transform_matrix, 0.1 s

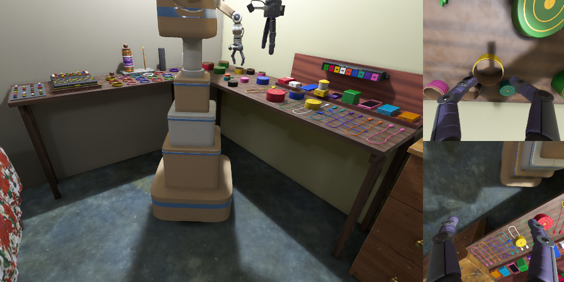R 307 -338 1035, 0 0 -100, 0 100 0, 126, tips 0 -74 146, 0 74 147. L 293 577 810, 12 10 -99, -66 75 0, 58, tips 0 38 146, 0 -37 147. Base. Camera 120 -1241 1142, -1 87 -49, 100 2 3
right matrix: -1.000 -0.001 0.001 0.307 -0.001 1.000 0.001 -0.338 -0.001 0.001 -1.000 1.035; gripper: 0.126; thumb: 0.000 -0.074 0.146; index: 0.000 0.074 0.147
left matrix: -0.741 -0.662 0.115 0.293 -0.655 0.750 0.096 0.577 -0.150 -0.004 -0.989 0.810; gripper: 0.058; thumb: 0.000 0.038 0.146; index: 0.000 -0.037 0.147
base: 0.000 0.000 0.000

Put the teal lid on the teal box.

right matrix: -1.000 -0.001 0.000 0.307 -0.001 1.000 0.001 -0.338 0.000 0.001 -1.000 1.035
left matrix: -0.737 -0.662 0.138 0.310 -0.651 0.749 0.120 0.622 -0.183 -0.001 -0.983 0.807
